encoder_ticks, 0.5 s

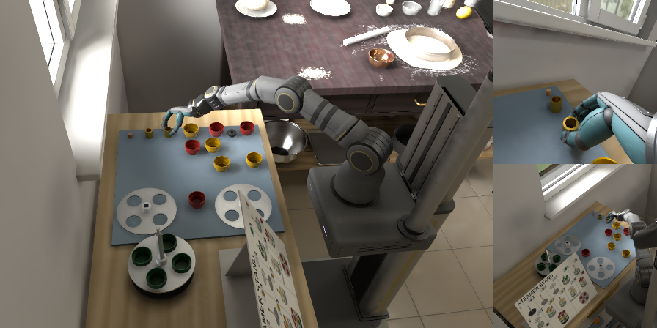R joints 44 69 0 56 70 25 -37, 605 -373 34, 48 38 -79, 62 -79 0, 20, tips 13 23 104, 17 56 105, 3 56 105. Torso joints 561. Base. Camera 588 807 1095, -16 -68 -72, -99 15 8
2548,2831,2051,2687,2847,2330,1622,20,13,23,104,17,56,105,3,56,105,561,0,0,2048

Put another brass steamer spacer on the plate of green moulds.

2488,2638,2019,2857,2838,2365,1645,5,14,34,101,17,47,103,4,53,104,562,0,0,2048
